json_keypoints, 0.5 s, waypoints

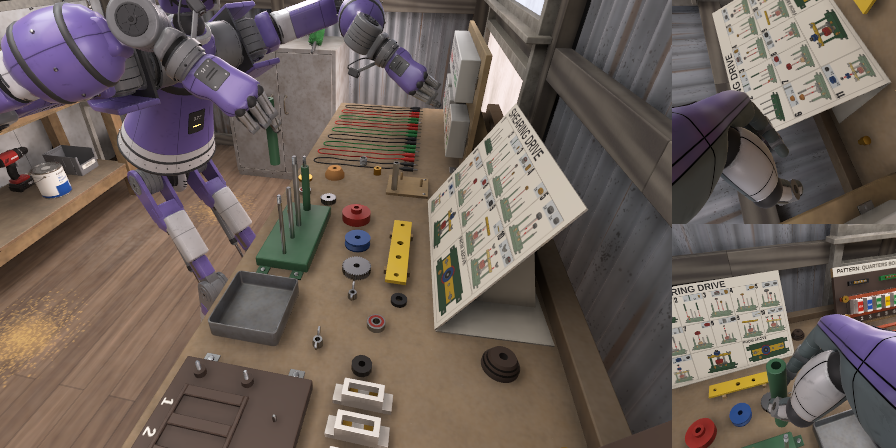R 518 -178 297, 8 57 -82, 99 -14 0, 6, tips 15 31 124, 16 59 125, 6 45 62, -10 43 56. L 605 277 240, 46 68 -57, -77 62 11, 17, tips 15 -25 124, 15 -69 126, 6 -44 74, -10 -40 66. Base. Camera 970 -607 529, -49 66 -58, 81 59 0
{"right": {"points": [508.9, -246.6, 395.4, 505.6, -176.7, 297.1, 531.2, -180.3, 297.1], "thumb": [15.0, 31.0, 124.2], "index": [16.2, 58.6, 125.2], "middle": [6.5, 45.1, 62.4], "ring": [-10.1, 43.3, 55.9]}, "left": {"points": [548.8, 195.7, 309.0, 590.3, 288.2, 242.2, 618.8, 265.2, 238.3], "thumb": [15.2, -24.6, 124.3], "index": [15.3, -69.1, 125.7], "middle": [6.2, -43.7, 73.7], "ring": [-9.7, -40.4, 65.9]}, "base": [0.0, 0.0, 0.000]}

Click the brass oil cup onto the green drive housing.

{"right": {"points": [513.0, -249.4, 351.3, 512.5, -179.8, 253.0, 532.3, -182.5, 253.0], "thumb": [16.2, 41.3, 121.2], "index": [17.7, 48.3, 121.9], "middle": [6.4, 45.1, 62.4], "ring": [-10.1, 43.4, 55.9]}, "left": {"points": [568.6, 221.6, 251.0, 626.2, 305.0, 184.2, 649.9, 277.4, 180.3], "thumb": [15.4, -24.5, 124.3], "index": [15.2, -68.9, 125.6], "middle": [6.1, -43.8, 74.0], "ring": [-9.8, -40.4, 66.0]}, "base": [0.0, 0.2, 0.000]}
